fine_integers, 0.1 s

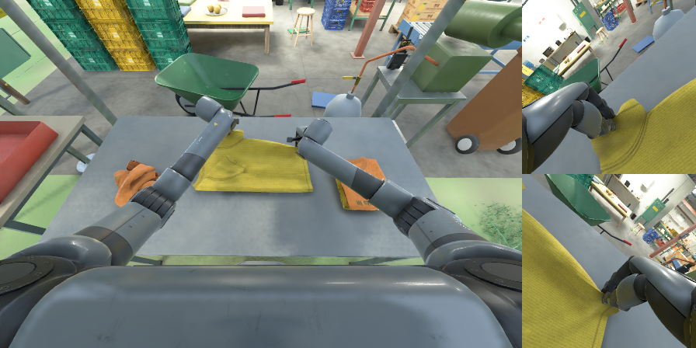R 642 -172 49, 2 0 -100, 100 0 2, 0, tips 16 40 124, 24 52 125, 6 52 125, -13 48 121. L 710 144 77, 1 0 -100, -99 12 -1, 0, tips 15 -39 124, 24 -51 125, 6 -51 125, -13 -48 121. Base. Head 0 58. Camera 119 0 649, 53 0 -85, 0 -100 0
64188,-17173,4859,22166,22058,134,0,1555,4043,12399,2393,5234,12541,560,5179,12536,-1263,4782,12121,70990,14429,7665,-20756,23422,-69,0,1508,-3902,12365,2379,-5085,12506,560,-5144,12476,-1264,-4792,12131,0,0,0,-14,10134

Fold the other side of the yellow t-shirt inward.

63269,-17274,5142,21945,21836,609,15,2342,8204,9968,2199,2702,11256,560,3764,11742,-1305,4793,12119,69206,14430,9046,-21062,23149,-64,0,2323,-7969,10016,2178,-2568,11195,560,-3909,11831,-1223,-4851,12130,-1,0,-2,-41,10129
